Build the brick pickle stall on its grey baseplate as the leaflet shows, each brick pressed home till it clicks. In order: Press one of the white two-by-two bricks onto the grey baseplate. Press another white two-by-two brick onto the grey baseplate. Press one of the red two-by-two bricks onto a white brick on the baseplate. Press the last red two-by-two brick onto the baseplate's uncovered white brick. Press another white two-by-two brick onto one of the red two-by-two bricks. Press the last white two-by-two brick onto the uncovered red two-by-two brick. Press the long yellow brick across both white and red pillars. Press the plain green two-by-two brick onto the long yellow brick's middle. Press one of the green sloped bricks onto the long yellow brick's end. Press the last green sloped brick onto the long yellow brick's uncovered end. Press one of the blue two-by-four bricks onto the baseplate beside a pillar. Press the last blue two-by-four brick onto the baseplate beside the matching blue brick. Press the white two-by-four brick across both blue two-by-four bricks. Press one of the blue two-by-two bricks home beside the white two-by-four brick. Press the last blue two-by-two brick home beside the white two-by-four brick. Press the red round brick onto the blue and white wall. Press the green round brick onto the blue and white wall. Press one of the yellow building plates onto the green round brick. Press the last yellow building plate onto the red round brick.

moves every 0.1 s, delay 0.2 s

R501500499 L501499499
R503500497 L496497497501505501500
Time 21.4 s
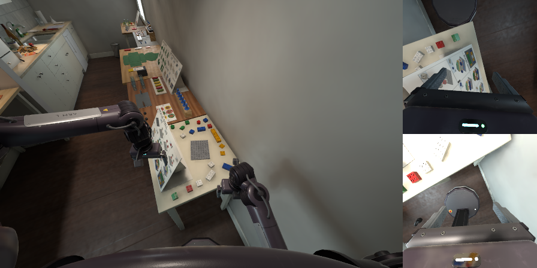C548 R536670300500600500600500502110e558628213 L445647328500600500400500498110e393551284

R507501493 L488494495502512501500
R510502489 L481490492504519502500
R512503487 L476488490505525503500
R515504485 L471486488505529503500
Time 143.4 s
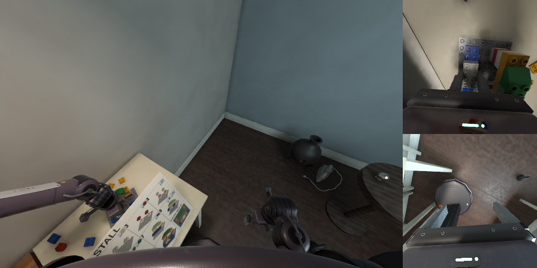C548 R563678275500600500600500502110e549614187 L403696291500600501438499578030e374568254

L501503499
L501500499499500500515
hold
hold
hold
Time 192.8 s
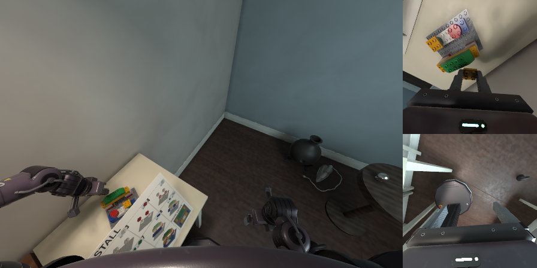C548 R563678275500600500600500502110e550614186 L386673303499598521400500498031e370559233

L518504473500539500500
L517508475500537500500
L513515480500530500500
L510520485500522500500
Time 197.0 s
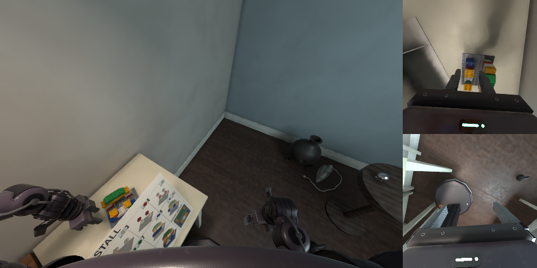C548 R563678275500600500600500502110e550614186 L388672278505600505438500578043e371547225

L491495491497500503500
L496497495
hold
hold
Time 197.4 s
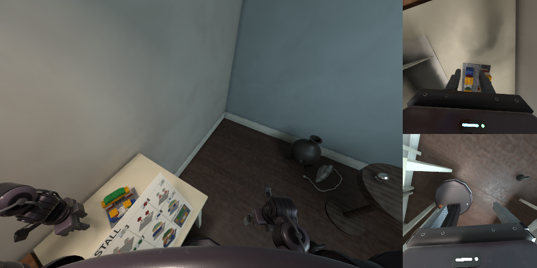C548 R563678275500600500600500502110e550614186 L383668274501600500437500578043e371544224

hold
hold
hold
hold
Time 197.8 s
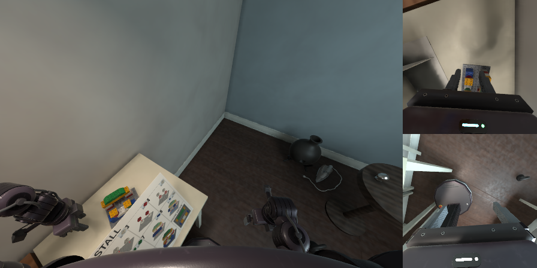C548 R563678275500600500600500502110e550614186 L383668273500600500437500578043e371544224

hold
hold
hold
hold
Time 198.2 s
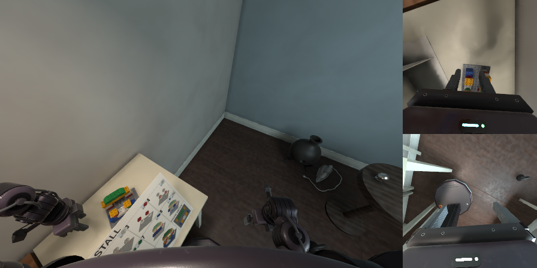C548 R563678275500600500600500502110e550614186 L383668273500600500437500578043e371544224

done
